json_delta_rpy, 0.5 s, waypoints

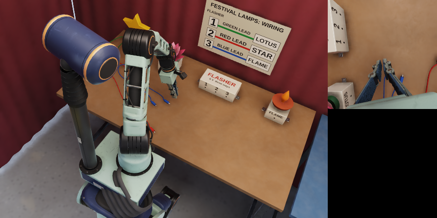R 464 42 74, 13 -22 -97, -98 -15 -10, 8. Base. Camera -525 -355 1273, 57 26 -78, 49 -87 7

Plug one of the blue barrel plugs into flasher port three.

{"arm": {"position": {"x": -12.8, "y": 39.5, "z": -11.2}, "rotation": {"roll": -3.9, "pitch": -1.2, "yaw": -15.2}, "grip": 0.20}, "base": {"forward": -0.1, "left": 0.0, "turn_left": 0.0}}
